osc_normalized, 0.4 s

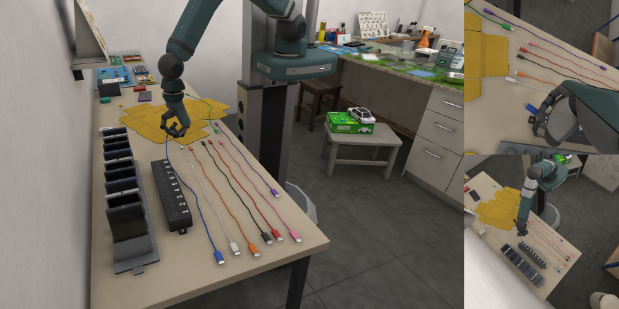R 204 -537 110, -24 -58 -78, 34 71 -62, 0, tips 17 38 106, 19 53 109, 6 44 64. Base. Camera 1097 -653 556, -80 31 -51, 37 93 0

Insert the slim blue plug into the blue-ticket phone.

[0.347, -0.099, 0.222, -0.483, -0.290, -0.229, 1.00, -0.002, 0.013, -0.013, 0.003, -0.015, -0.016, 0.000, 0.006, -0.004, 0.000, 0.000, 0.000]
